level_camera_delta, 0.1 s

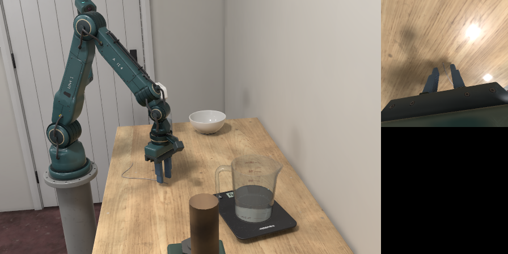R -105 617 1120, 0 100 0, -60 0 -80, 29. Camera 641, -1 37 93, 100 3 0

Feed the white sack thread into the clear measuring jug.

R500503500
